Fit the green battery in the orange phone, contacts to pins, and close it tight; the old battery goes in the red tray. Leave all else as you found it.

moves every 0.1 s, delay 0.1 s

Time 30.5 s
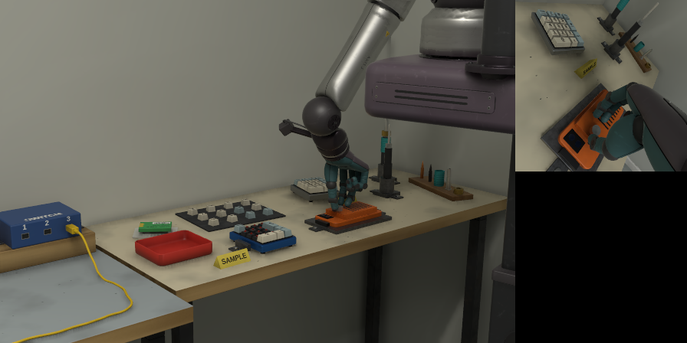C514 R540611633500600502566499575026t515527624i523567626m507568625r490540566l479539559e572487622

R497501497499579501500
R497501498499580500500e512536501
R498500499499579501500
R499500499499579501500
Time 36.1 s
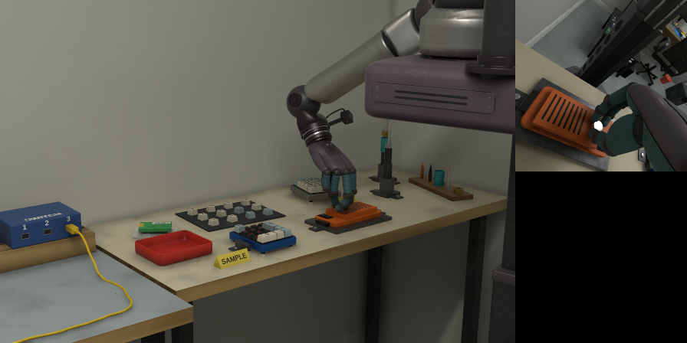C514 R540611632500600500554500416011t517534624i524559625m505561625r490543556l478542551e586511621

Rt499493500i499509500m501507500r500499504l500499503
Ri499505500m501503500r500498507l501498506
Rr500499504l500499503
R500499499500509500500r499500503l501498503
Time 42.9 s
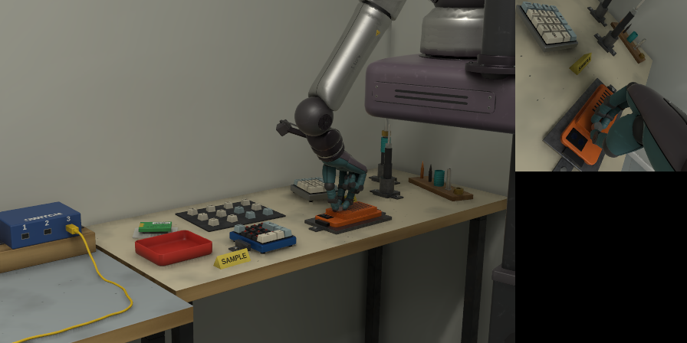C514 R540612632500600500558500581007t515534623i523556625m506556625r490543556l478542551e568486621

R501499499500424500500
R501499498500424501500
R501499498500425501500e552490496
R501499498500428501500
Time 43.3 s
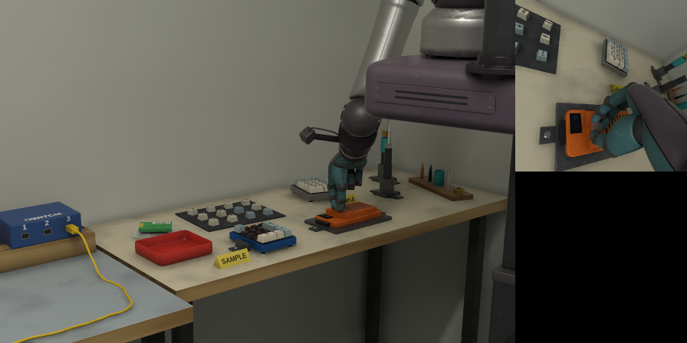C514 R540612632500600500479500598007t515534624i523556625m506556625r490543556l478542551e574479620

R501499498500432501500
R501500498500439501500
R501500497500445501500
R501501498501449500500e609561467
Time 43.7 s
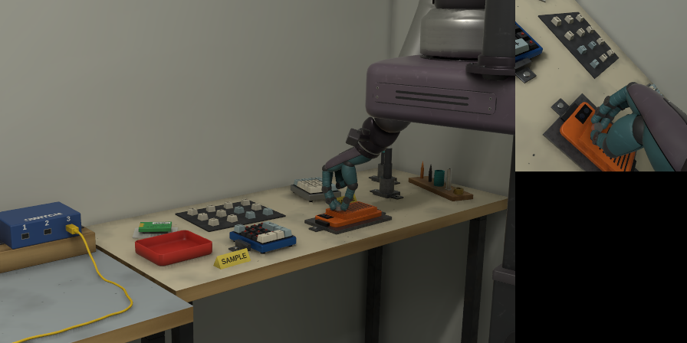C514 R540612631500600499415500552007t514534623i523555625m506556625r490543556l478542551e601480617

R502500499501450500500e607586456
R503499501501450500500t505518494i499495498
R502499502501447501500
R501499502500440502500
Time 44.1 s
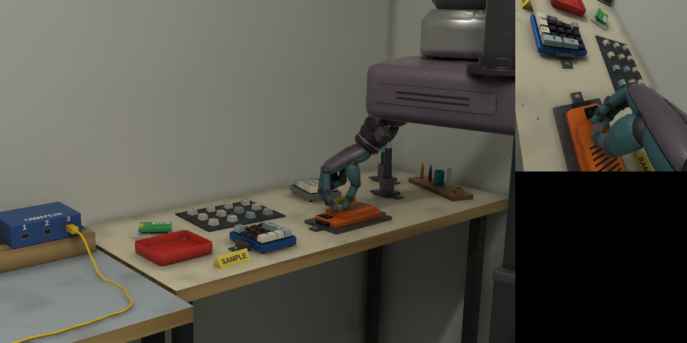C514 R540612631502600500400502507007t514535623i523556625m506557625r490543556l478542551e625498608

R500500501499432502500t502516494i499491496
R499500500499427501500e457530522
R499500500499424501500
R499499500499424501500
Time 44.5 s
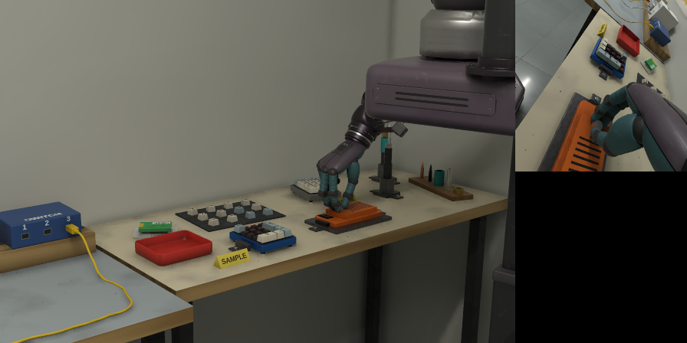C514 R541612632501600501421501438006t516536623i525558625m506557625r490543556l478542551e624515607

R499499500498425500500e431501530
R498499499499432500500
R498499499499439499500
R498499499500449499500
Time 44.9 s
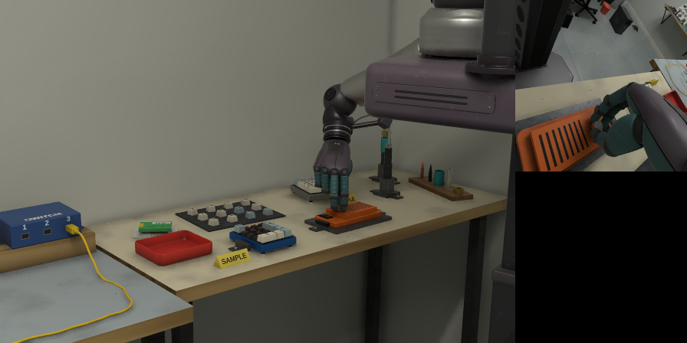C514 R540612632499600501489501401006t515536623i525557625m506558625r490543556l478542551e604516616

R499499499500455499500e463494510
R499500499500460500500
R499499499500464500500t501510496i498493497m500493497
R499499499500475500500t500503499i499498499m500498499
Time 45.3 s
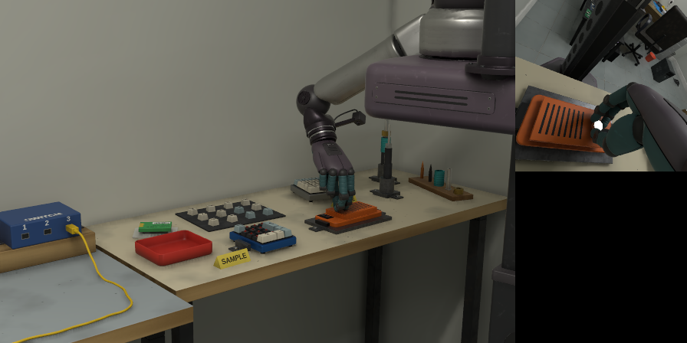C514 R540612632500600500539500408006t515536623i525557625m506558625r490543556l478542551e592514620

R499498499500486500500t500499500i500501500m500501500
Rt500497500i500503500m500504500
Rt500495500i500506500m500507500
Rt500492501i500509500m500509500r500497503l500500503
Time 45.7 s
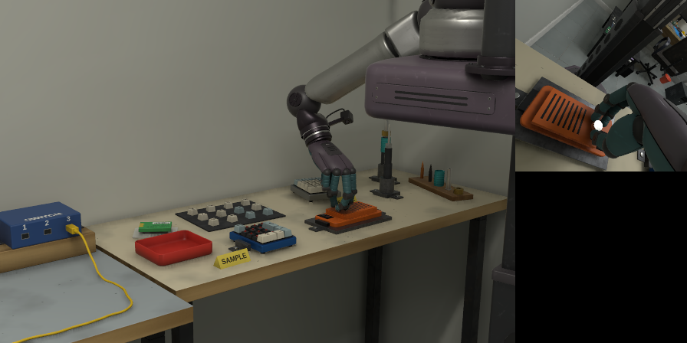C514 R540611632500600500554500416014t515532623i525561625m506562625r490543556l478542551e588512621

Rt500494501i499507500r500498506l501498505
Rm500503500r500499505l500499503
Rr500500503l500498504
R501498499500506500500t500487500i500512500m500512500r500500502l500499504
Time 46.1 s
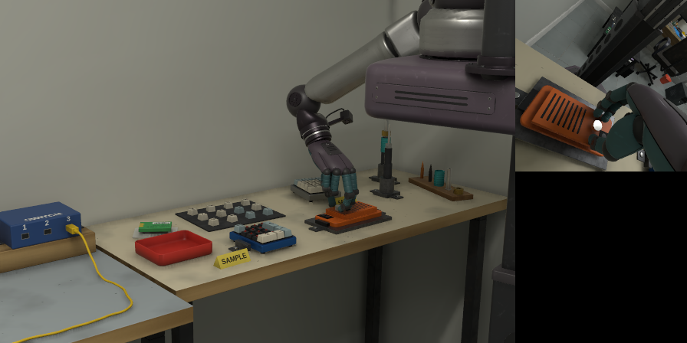C514 R540611632500600500554500416026t515527624i524568625m506568625r490541561l478540555e588512621

R501495499500516500500t500479500i500520500m500520500r500500502l501499503
R501492500500532500500r500500502e522504496
R501489500500546500500r500500502l500500501e535506492
R502491501500557500500r500500502l500500501e546506488
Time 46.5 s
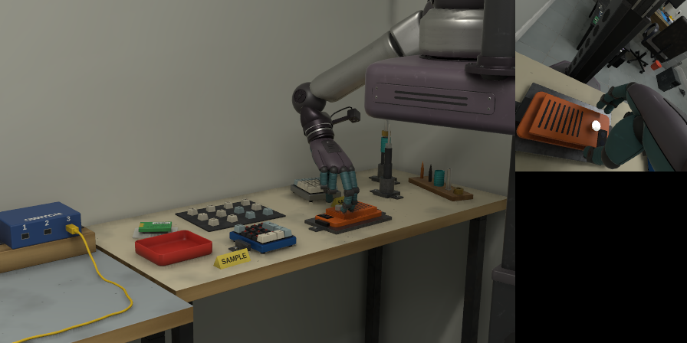C514 R540610632500600500536500407064t515508624i524586625m506587625r490540564l479539559e590512621

R503493501500562500500r500500502e551507485
R504497502500564500500e556506480
R504498502500565500500e558505476
R505499502500565500500e559503472
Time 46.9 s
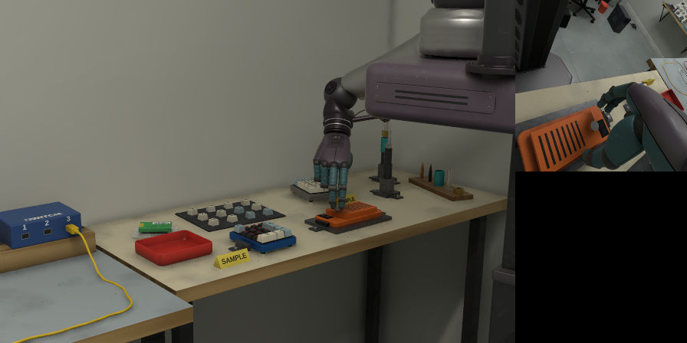C514 R541608633501600501470501405067t515506624i524588625m506588625r490540566l479539559e605514616

R505499502500565501500
R505499502500565501500
R505499503500565501500
R505500502500565501500e537476477
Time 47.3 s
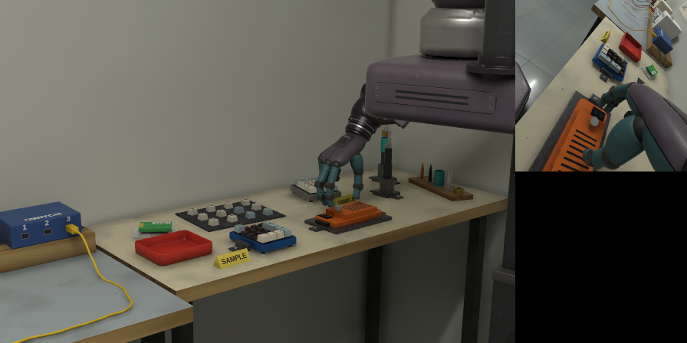C514 R542608635501600500410501456067t515506624i524588625m506588625r490540566l479539559e627513605

R505500502500565501500e521459489
R504501501501562501500
R502500499500556501500
R502500499500551501500e410407543
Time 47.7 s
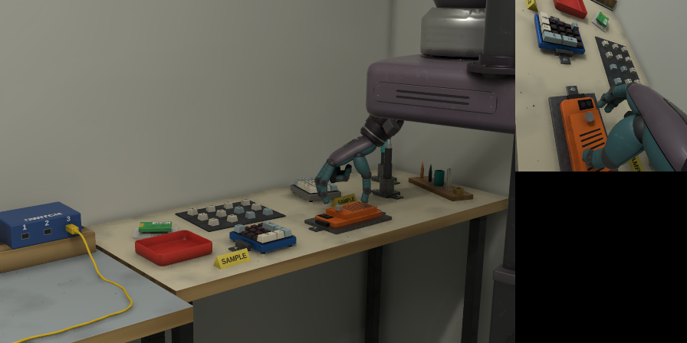C514 R544609635501600500401501515067t515506624i524588625m506588625r490540566l479539559e631502603

R503501502501548501500e398426539
R505504506502545500500
R506510507503539499500
R506515505502532498500t500506500i500494500m500495500
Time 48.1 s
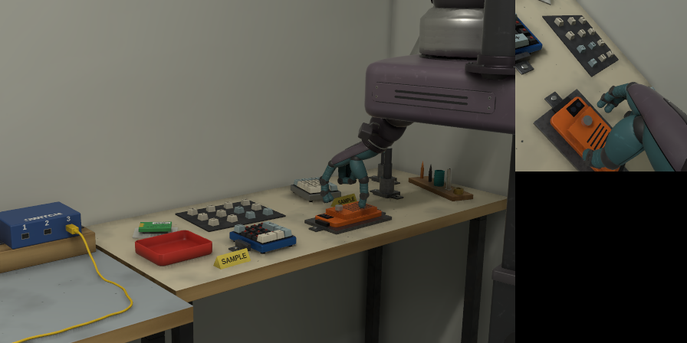C514 R544610635499600498422500562067t515506624i524588625m506588625r490540566l479539559e605478616

R504515502502521498500t500507500
R502510500501511499500i500494500m500495500
Rt500500501i500495500m500495500
Ri500495500m500495500
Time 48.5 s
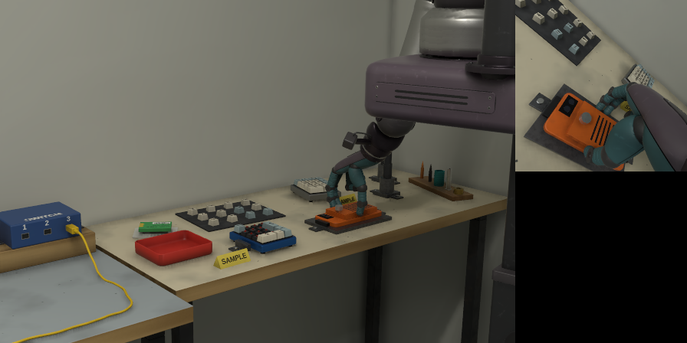C514 R545614636500600500439500579057t515510624i524581625m506582625r490540566l479539559e591479619

Ri500500501m500495500
Rt500499500i500501500m500498500
Rt501505500i500498500
Rt501511499i500494499m500497499r500500497l500500498
Rt501516498i499493499m500494498l501500497
hold
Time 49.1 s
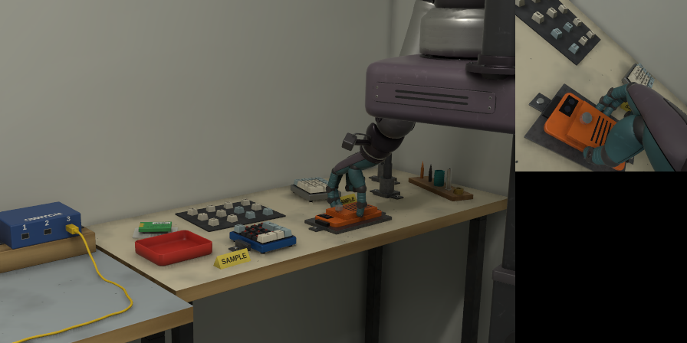C514 R545614636500600500438500579055t515510625i524579625m506579625r490540565l479539559e591479619

Rt500515498i499491499m500492498r500500497l501501497
Rm500492499
R500498499r499500497l500500498
R500495499t501515499r499500497l500500498
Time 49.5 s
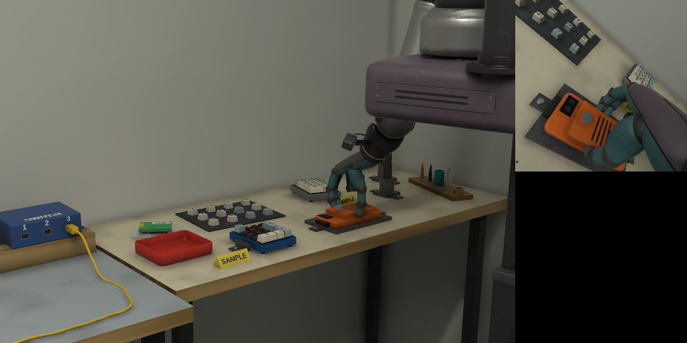C514 R545614636500600500438500579053t515510624i523579625m506579625r491540561l479540555e591479619

R500494499
R500494499r500501497l500501498
hold
hold
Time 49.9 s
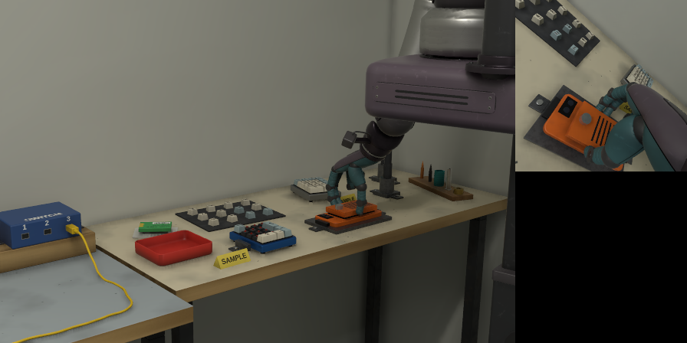C514 R545613636500600500438500579053t515510624i524578625m506578625r490540558l479540553e591478619

Rr500501499l500501499
hold
Rt501515498i500492499m500492498r500501499
Rt501513498i500491499m500491498r500502499
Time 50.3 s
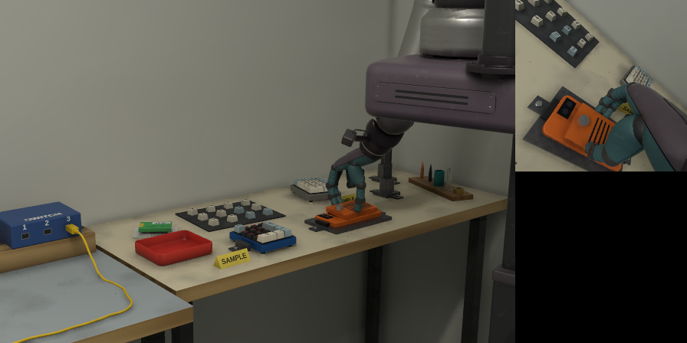C514 R545612637500600500438500579046t515516624i523576625m506576625r490542557l478542552e590477619

R501502498498500498500
R500503498495501496500
R500504498
R500504498
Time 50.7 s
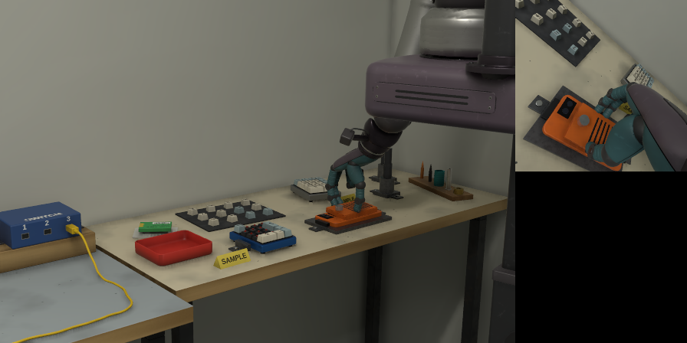C514 R545613637502600497439504579045t515515624i524575625m506576625r490543556l478542551e589476619

R501504498
hold
hold
hold
R502502497t501508499i499496499m500496499
